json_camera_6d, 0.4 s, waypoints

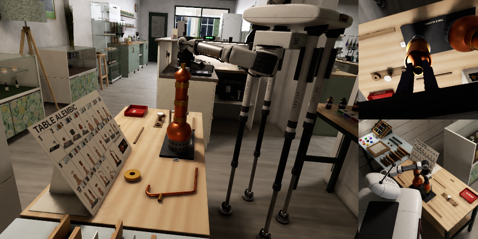R 18 -139 1142, -6 94 35, -8 34 -94, 17. Base. Camera 511, 6 -93 -35
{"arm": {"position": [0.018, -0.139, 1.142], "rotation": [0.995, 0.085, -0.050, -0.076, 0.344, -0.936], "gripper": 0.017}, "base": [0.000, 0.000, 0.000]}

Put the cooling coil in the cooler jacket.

{"arm": {"position": [0.018, -0.139, 1.142], "rotation": [0.995, 0.086, -0.048, -0.075, 0.345, -0.936], "gripper": 0.034}, "base": [0.000, 0.000, 0.000]}
